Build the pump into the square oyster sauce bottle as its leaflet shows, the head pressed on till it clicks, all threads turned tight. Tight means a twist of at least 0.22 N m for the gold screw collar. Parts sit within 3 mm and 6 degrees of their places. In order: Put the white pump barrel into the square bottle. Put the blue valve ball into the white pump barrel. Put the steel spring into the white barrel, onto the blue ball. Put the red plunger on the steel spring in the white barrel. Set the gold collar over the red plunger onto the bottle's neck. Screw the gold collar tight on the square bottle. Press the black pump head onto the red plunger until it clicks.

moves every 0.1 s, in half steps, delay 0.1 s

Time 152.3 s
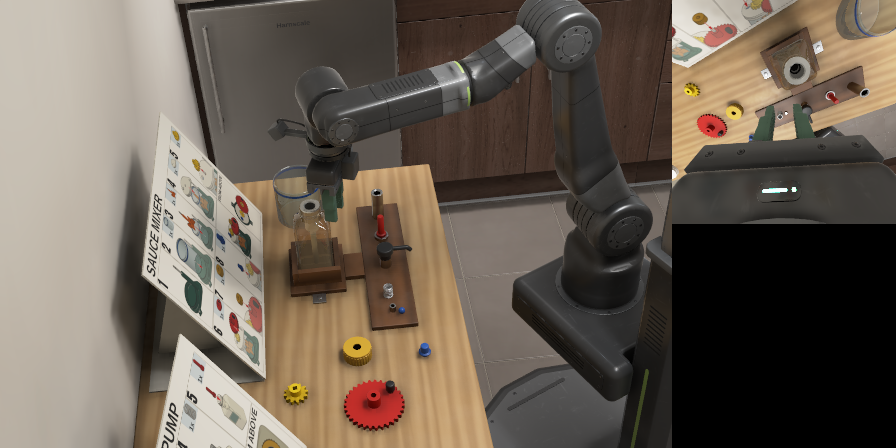C541 R482780570500600500528500596026e573702585

R571564443
R569568446
R563572450
R556570457
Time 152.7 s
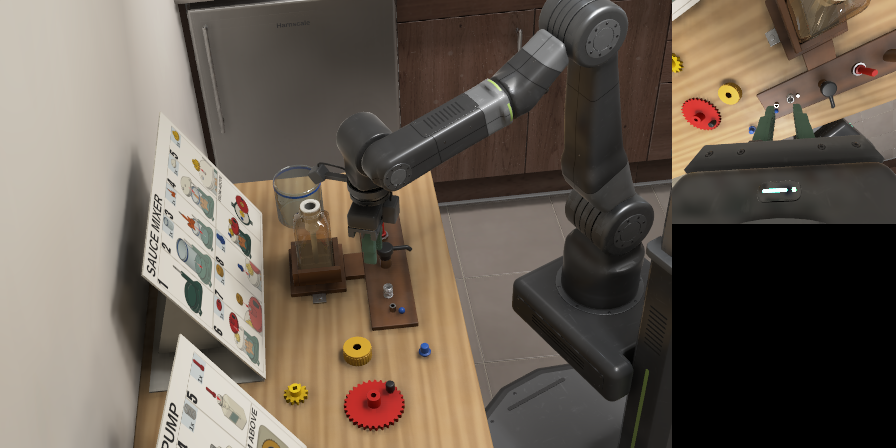C541 R495793559500600500528500596026e578701584

R541558468
R527544480
R513528492
R506514499
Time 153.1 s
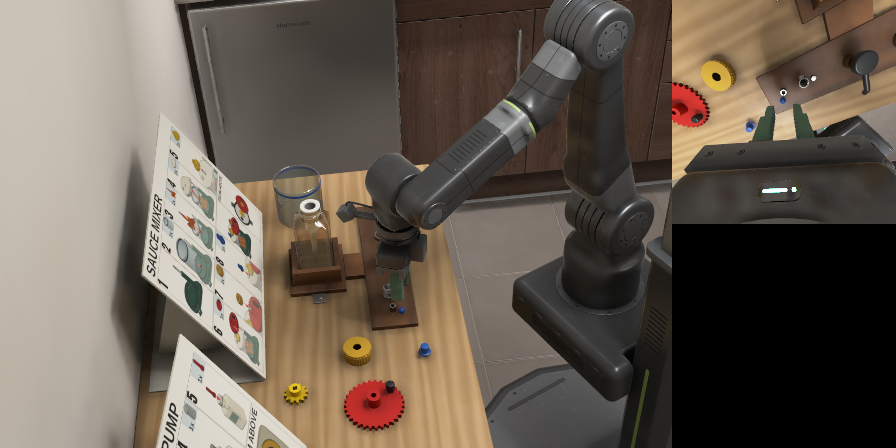C541 R504806551500600500528500596026e579701581

R502506501
hold
hold
hold
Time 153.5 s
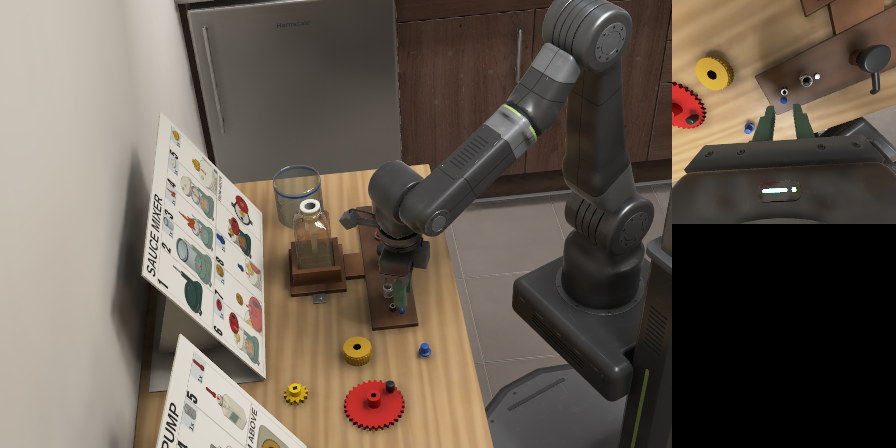C541 R504808551500600500528500596026e578701581

hold
hold
R500498503
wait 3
R500516503500506500500
R500534503500510500500
R499540502500508500500
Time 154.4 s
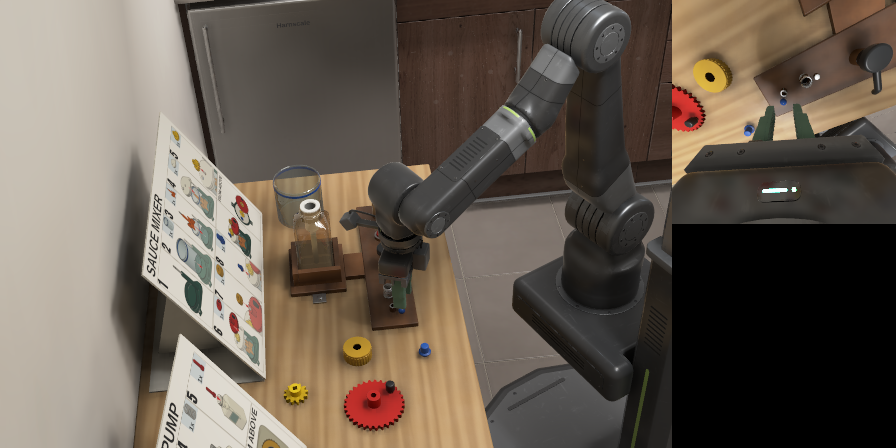C541 R504811551500600500531500595026e576702580

R502532501
R502522501
R502510501
hold
